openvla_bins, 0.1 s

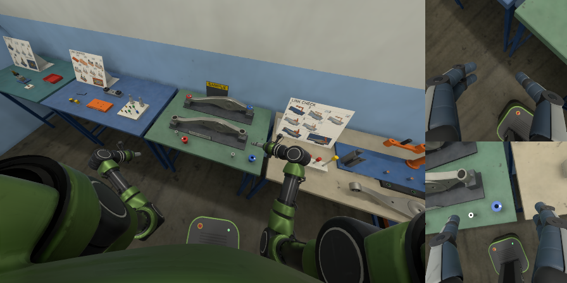R 298 44 802, 8 7 99, 90 43 -10, 126, tips 0 -75 146, 12 74 147, -12 74 147. L -500 95 866, -30 14 94, 92 -24 32, 68, tips 0 43 146, 12 -42 147, -12 -42 147. Base. Camera 956, 0 -55 -83

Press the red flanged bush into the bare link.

128 128 129 128 128 128 255 128 128 128 128 128 128 128 128 128 128 127 129 128 128 128 137 128 128 128 128 128 128 128 128 128 147 122 123
